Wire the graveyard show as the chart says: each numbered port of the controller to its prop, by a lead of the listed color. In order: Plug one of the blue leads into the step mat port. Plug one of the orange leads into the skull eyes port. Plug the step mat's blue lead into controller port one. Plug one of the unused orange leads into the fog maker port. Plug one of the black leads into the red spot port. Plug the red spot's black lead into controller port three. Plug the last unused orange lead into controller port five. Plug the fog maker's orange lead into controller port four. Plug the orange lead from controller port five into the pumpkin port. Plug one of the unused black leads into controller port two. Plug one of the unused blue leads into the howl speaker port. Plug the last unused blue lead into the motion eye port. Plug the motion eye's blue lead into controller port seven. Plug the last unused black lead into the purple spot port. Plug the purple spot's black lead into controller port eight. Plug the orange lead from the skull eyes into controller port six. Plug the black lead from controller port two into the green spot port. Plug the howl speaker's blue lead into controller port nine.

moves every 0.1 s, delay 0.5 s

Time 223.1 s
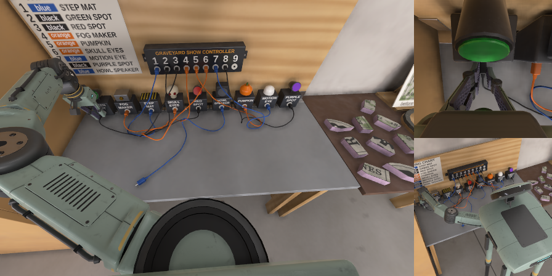C553 R378626381498597526600500508013e417562283 E496552

R500499498500500500513
hold
hold
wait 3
R500496499
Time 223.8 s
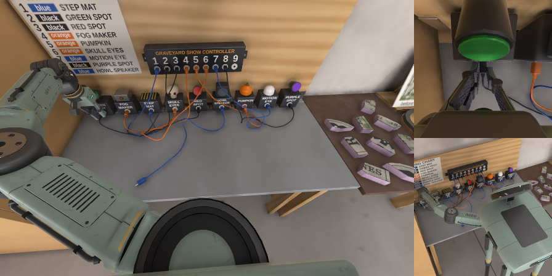C553 R378626380498597526600500508020e417561282 E496552

R500489496e500490495
R503478487e498481484
R509466476e496473470
R518464465500499500500e495469456
R530473456500496500500e493475444
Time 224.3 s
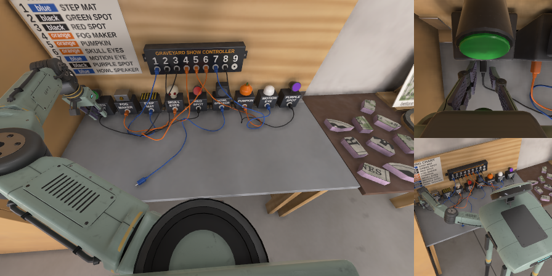C553 R378625380498597526600500508026e417561282 E496552

R537486455499488499500e494486443
R539495458499477499500e496495450
R538500461500468499500e496504458
R536502464500463499500e497508468
